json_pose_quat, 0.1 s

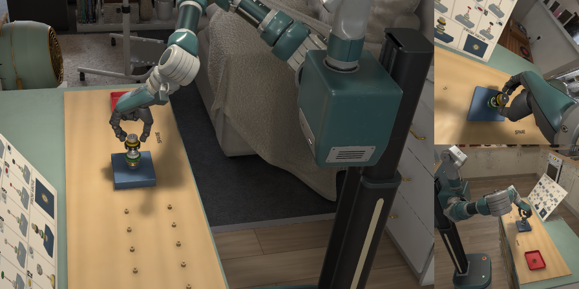R 511 -53 126, -1 -1 -100, 97 -24 -1, 32, tips 15 23 124, 23 70 125, 6 71 125, -10 40 66, -22 39 60. Base. Camera 504 1054 894, -14 -80 -58, -99 13 7
{"arm": {"position": [0.511, -0.053, 0.126], "rotation": [0.001, 0.788, 0.616, -0.006], "gripper": 0.032, "thumb": [0.015, 0.023, 0.124], "index": [0.023, 0.070, 0.125], "middle": [0.006, 0.071, 0.125], "ring": [-0.010, 0.040, 0.066], "little": [-0.022, 0.039, 0.060]}, "base": [0.000, 0.000, 0.000]}

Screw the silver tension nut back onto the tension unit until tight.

{"arm": {"position": [0.511, -0.054, 0.126], "rotation": [-0.002, 0.627, 0.779, -0.003], "thumb": [0.015, 0.024, 0.124], "little": [-0.021, 0.039, 0.060]}}
